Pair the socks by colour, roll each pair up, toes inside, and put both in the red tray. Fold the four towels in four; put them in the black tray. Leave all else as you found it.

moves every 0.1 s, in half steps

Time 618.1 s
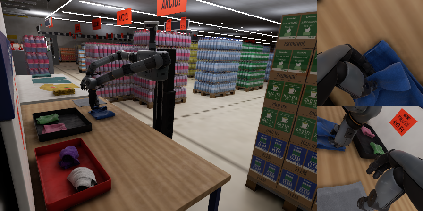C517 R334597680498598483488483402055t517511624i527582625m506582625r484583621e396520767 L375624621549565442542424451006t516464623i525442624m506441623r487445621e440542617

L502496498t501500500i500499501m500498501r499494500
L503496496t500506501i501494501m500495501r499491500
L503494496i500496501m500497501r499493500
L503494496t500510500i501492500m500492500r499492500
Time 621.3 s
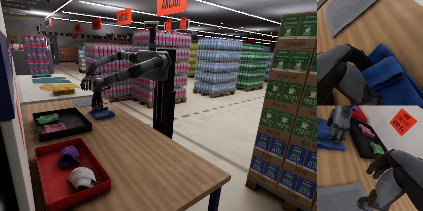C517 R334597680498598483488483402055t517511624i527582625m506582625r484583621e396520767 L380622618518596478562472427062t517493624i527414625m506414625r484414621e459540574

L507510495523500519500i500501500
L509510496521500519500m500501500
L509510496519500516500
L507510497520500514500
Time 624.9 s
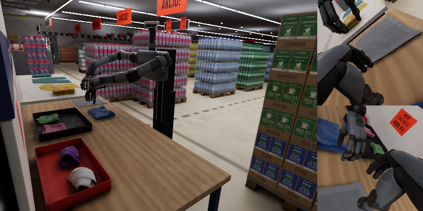C517 R334597680498598483488483402055t517511624i527582625m506582625r484583621e396520767 L356615644493599508564510424061t517492624i527415625m506415625r484414621e453549587

L500480498
hold
L500500500
hold
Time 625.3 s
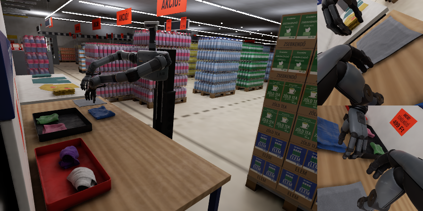C517 R334597680498598483488483402055t517511624i527582625m506582625r484583621e396520767 L356613644493599508564510424061t517492624i527415625m506415625r484414621e453548586

L502498498e499492496
L516488483
L528476465498500498500i500499500r500501500
L536472456t500499500i500501500
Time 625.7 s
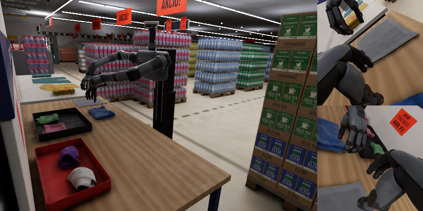C517 R334597680498598483488483402055t517511624i527582625m506582625r484583621e396520767 L360610639494600507564509424061t517492624i527414625m506415625r484415621e455545581

L538474457498500498500m500501500
L538478457498500498500t500496500
L538482457498500498500t500499500
L538486457e537482461
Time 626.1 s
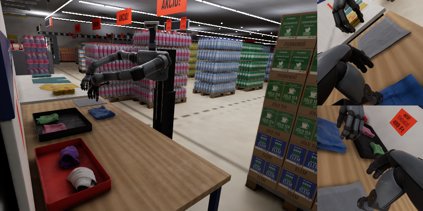C517 R334597680498598483488483402055t517511624i527582625m506582625r484583621e396520767 L368605629495600506565508424058t517490624i527415625m506415625r484415621e463543571

L538490455i500501500
L540492453
L542496454m500501500r500501500
L540500453
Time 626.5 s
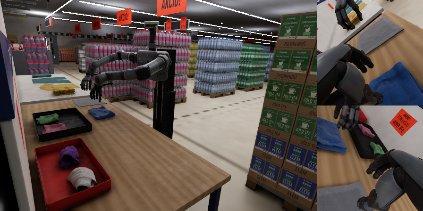C517 R334597680498598483488483402055t517511624i527582625m506582625r484583621e396520767 L377604619495600506565508424058t517490624i527416625m506416625r484416621e473540563

L541502451r500502500
L543506452t500495500i500502500m500501500
L543510452502500500500t500498500m500502500
L543512448t500495500r500501500e553494478
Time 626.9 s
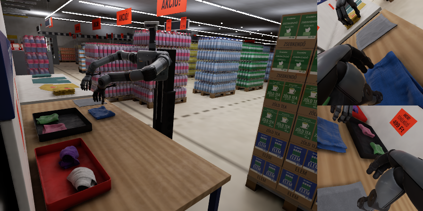C517 R334597680498598483488483402055t517511624i527582625m506582625r484583621e396520767 L386605608494600506565509424054t517488624i527418625m506417625r484417621e484540558

L545514448502500502500t499500500r500501500e549494481
L545518448504500503500t500501500e552498484
L546522446504500503500t500501500r500501500
L546526444504500503500i500501500m500501500r500501500
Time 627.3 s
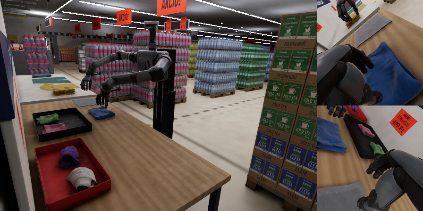C517 R334597680498598483488483402055t517511624i527582625m506582625r484583621e396520767 L396609597492599508564512424053t517488624i527418625m506418625r484418621e496540554

L545526450505500503500
L529516469
L508506489
hold
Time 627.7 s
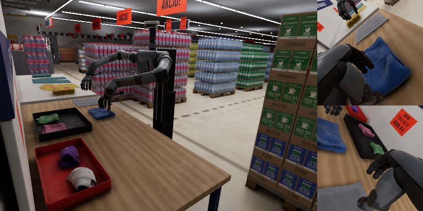C517 R334597680498598483488483402055t517511624i527582625m506582625r484583621e396520767 L401612591490599511564514425053t517488624i527419625m506419625r484418621e503541553

hold
hold
hold
L498508502
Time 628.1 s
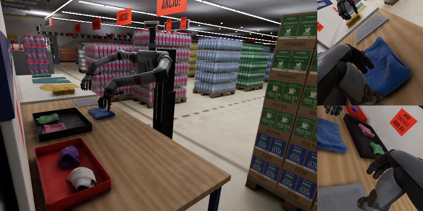C517 R334597680498598483488483402055t517511624i527582625m506582625r484583621e396520767 L401613591491599510564514425053t517488624i527419625m506419625r484418621e502541554

L491516504t500501500i500499500m500499500r500499500
L489520506500498500500
L491520504t500502500m500498500
L493522503r500499500
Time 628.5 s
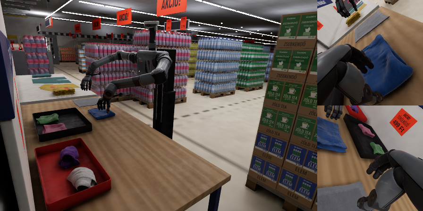C517 R334597680498598483488483402055t517511624i527582625m506582625r484583621e396520767 L399617592491599510565514425055t517489624i527418625m506417625r484418621e500544555

L496522501t500501500
L500520502
L500520500
L500522500
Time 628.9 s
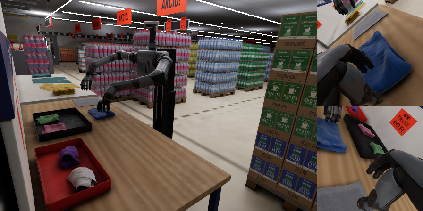C517 R334597680498598483488483402055t517511624i527582625m506582625r484583621e396520767 L398622592491599511565514425055t517489624i527418625m506417625r484417621e499546556

L500522500
L500522500e495506503
L502522500e495506503
L500522500e493510505
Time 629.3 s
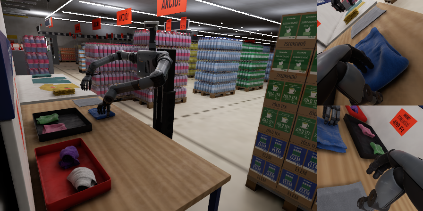C517 R334597680498598483488483402055t517511624i527582625m506582625r484583621e396520767 L398627592491599511565514425055t517489624i527418625m506417625r484417621e498548557

L500522500e497510505
L502514500e500504502
Li500499500
hold
hold
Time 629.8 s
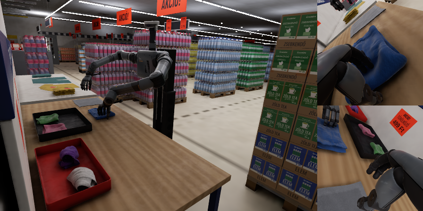C517 R334597680498598483488483402055t517511624i527582625m506582625r484583621e396520767 L398629592490599511565515425056t517489624i527418625m506417625r484417621e497549557

L500504502t500498500i500501500m500501500r500505500
L497502504t500493500i500503500m500502500r501506500
L497502504t500495500i500504500m500505500r500504500
L497502504t500496500i500502500m500501500r500504500
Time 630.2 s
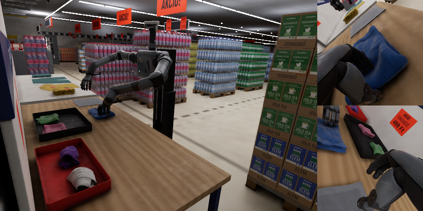C517 R334597680498598483488483402055t517511624i527582625m506582625r484583621e396520767 L398629593490599511565515425047t517484624i526421625m506420624r485422621e497550557

L497502504t500499500i500502500m500502500r500502500
L497502504t500496500i500505500m500505500r500505500
L497500505496500497500
L495500505495500495500t500496500i500505500m500505500r500505500
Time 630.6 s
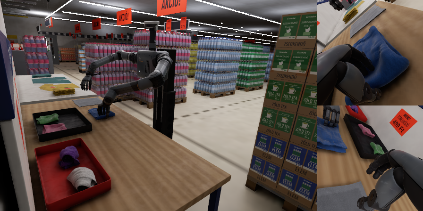C517 R334597680498598483488483402055t517511624i527582625m506582625r484583621e396520767 L397628594491599509565513425040t517481624i526425625m506424624r485426621e496549557

L495500503493500493500t500496500i500505500m500505500r500504500
L497500504493500493500t500496500i499505500m500505500r500505500
L498498502493500494500t500496500i500505500m500504500
L498498502493500494500t500496500m500505500r500503500
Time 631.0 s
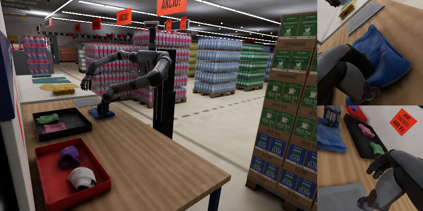C517 R334597680498598483488483402055t517511624i527582625m506582625r484583621e396520767 L396628595495600505565507425031t517477624i526430625m506429624r485431621e493547557

Lm500501500r500505500
Lt500491498i499506498m500503499r500505500
Lt501485497i499510498m500504499r500505500
Lt501485496i499510498m500505499
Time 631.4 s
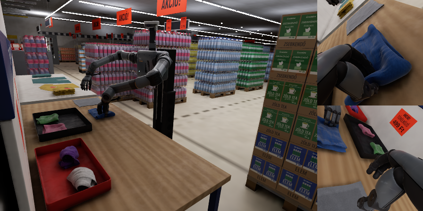C517 R334597680498598483488483402055t517511624i527582625m506582625r484583621e396520767 L396627595496600504566505425016t517467622i525436624m506432624r486436621e492547557

Lr500502500
Lt500493498i500506499m500504500r500503500
hold
Lt500494498i499506498m500504499r500503500
Lt501493498i499507498m500504499r500503500
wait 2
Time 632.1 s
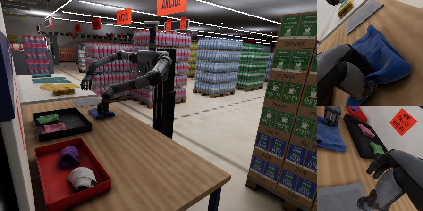C517 R334597680498598483488483402055t517511624i527582625m506582625r484583621e396520767 L396627595496600504566505425008t518463621i525439624m506437623r486441621e492547557

Lt500493498
Lt500492498i499507498m500503500r500501500
hold
Lr500502500
Lt500492497i499508498m500503499
Lr500502500
Lt500491497m500503499
hold
Lm500503499
Li499508497
Lr500501499
L500498500m500503499
L500486500504500503500
